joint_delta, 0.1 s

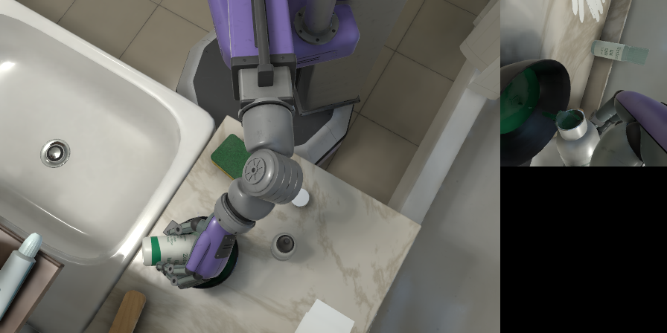R joints -80 100 37 -48 -67 -15, 310 556 103, 78 -27 -56, 22 96 -16, 36, tips 16 18 122, 21 68 123, 5 70 122, -13 68 119, -27 64 108. Torso joints 499. Camera 198 653 911, -5 -25 -97, -97 24 -1

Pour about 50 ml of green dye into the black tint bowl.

R523513503580496480485t503535488i499479495m500492498r500497499l500501500
